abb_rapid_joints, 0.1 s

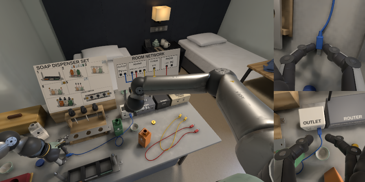R joints 79 36 -95 104 -68 -44 -115, 618 -157 944, 56 -6 -83, -8 -100 2, 22, tips 0 -21 145, 23 101 131, 0 19 146, -23 103 129. L joints 50 52 -73 91 -59 -15 120, 525 250 801, 14 -25 -96, -99 -6 -13, 12, tips 0 15 145, 23 -102 129, 0 -15 146, -23 -102 129. Torso joints 808. Base. Camera 134 -26 1541, 70 -24 -68, -33 -95 0
T_ROB_R: MoveAbsJ [78.6,35.6,-94.7,103.6,-68.2,-44.4,-115.0], vmax, fine, tool0;
T_ROB_R: g_MoveTo 22.0;
T_ROB_R: Set_thumb [0.0,-21.1,145.2];
T_ROB_R: Set_index [23.0,100.9,130.8];
T_ROB_R: Set_middle [0.0,18.7,146.2];
T_ROB_R: Set_ring [-23.0,102.6,129.1];
T_ROB_L: MoveAbsJ [50.3,51.7,-73.0,90.8,-59.0,-15.1,119.8], vmax, fine, tool0;
T_ROB_L: g_MoveTo 11.8;
T_ROB_L: Set_thumb [0.0,15.0,144.9];
T_ROB_L: Set_index [23.0,-102.4,129.2];
T_ROB_L: Set_middle [0.0,-14.5,146.4];
T_ROB_L: Set_ring [-23.0,-102.4,129.3];
Set_torso [808.1];
Set_base [0.0,0.0,0.0];

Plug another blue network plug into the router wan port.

T_ROB_R: Set_thumb [0.0,-21.0,145.2];
T_ROB_R: Set_index [23.0,103.2,128.5];
T_ROB_R: Set_middle [0.0,18.1,146.3];
T_ROB_R: Set_ring [-23.0,102.5,129.2];
T_ROB_L: MoveAbsJ [50.3,51.6,-72.9,90.8,-59.1,-15.1,119.8], vmax, fine, tool0;
T_ROB_L: g_MoveTo 0.0;
T_ROB_L: Set_thumb [0.0,-3.7,135.8];
T_ROB_L: Set_index [23.0,-96.4,134.2];
T_ROB_L: Set_middle [0.0,13.3,131.7];
T_ROB_L: Set_ring [-23.0,-96.4,134.2];
Set_base [-0.1,0.0,0.0];
